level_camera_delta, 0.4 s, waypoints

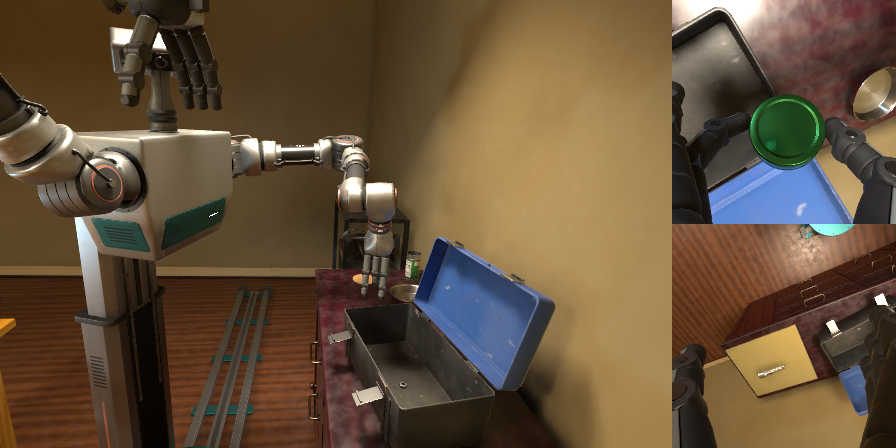R -218 -17 542, 0 100 0, 23 0 97, 126, tips 0 -75 145, 23 74 147, 0 74 147, -23 74 147. L 135 414 999, 8 96 28, 27 -29 92, 58, tips 0 41 145, 23 -83 143, 0 -34 146, -23 -89 140. Base. Camera 641, 1 27 96, 100 -4 0

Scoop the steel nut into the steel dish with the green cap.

R500500500500500500500 L525512388476465500486t500475495i500500500m500534489r500500500 B500500500
